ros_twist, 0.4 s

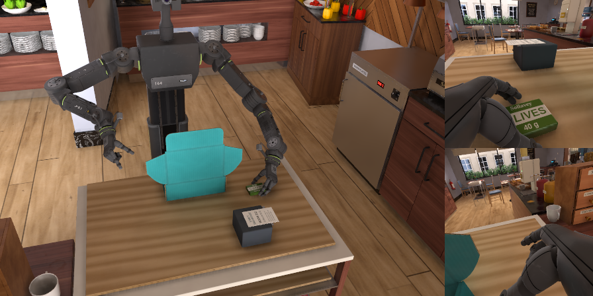R 562 -262 193, 39 63 -67, 85 -53 0, 60, tips 13 -10 103, 13 89 104, 5 37 62, -8 33 55, -18 33 50. L 666 247 26, 8 -66 -75, -100 -4 -7, 69, tips 13 2 105, 20 -80 106, 6 -80 106, -8 -34 55, -18 -33 50. Base. Camera 1822 -269 1073, -79 25 -56, 28 96 2

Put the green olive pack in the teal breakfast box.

right_twist: {linear: {x: 0.000, y: 0.000, z: 0.000}, angular: {x: 0.00, y: 0.00, z: 0.00}}
right_gripper: {position: 0.060}
right_thumb: {thumb_x: 0.000, thumb_y: 0.000, thumb_z: 0.000}
right_index: {index_x: 0.000, index_y: 0.000, index_z: 0.000}
right_middle: {middle_x: 0.000, middle_y: 0.000, middle_z: 0.000}
right_ring: {ring_x: 0.000, ring_y: 0.000, ring_z: 0.000}
right_little: {little_x: 0.000, little_y: 0.000, little_z: 0.000}
left_twist: {linear: {x: 0.000, y: 0.000, z: 0.000}, angular: {x: 0.00, y: 0.00, z: 0.00}}
left_gripper: {position: 0.058}
left_thumb: {thumb_x: -0.001, thumb_y: -0.007, thumb_z: 0.000}
left_index: {index_x: 0.000, index_y: 0.013, index_z: 0.000}
left_middle: {middle_x: 0.000, middle_y: 0.015, middle_z: 0.000}
left_ring: {ring_x: 0.000, ring_y: 0.000, ring_z: 0.000}
left_little: {little_x: 0.000, little_y: 0.000, little_z: 0.000}
cmd_vel: {linear: {x: 0.000, y: 0.000}, angular: {z: 0.000}}
